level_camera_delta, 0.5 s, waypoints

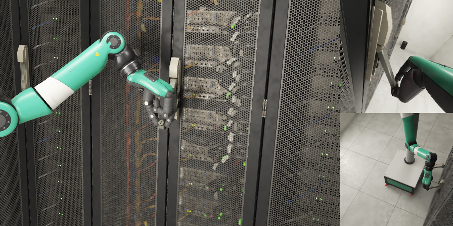R -13 317 1191, 12 98 14, 88 -4 -47, 4, tips 23 41 153, 27 74 155, 9 56 79. Camera 1301, 1 24 97, 100 -4 0

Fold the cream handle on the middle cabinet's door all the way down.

R515518534531498486496t506528490i502472488m500500500
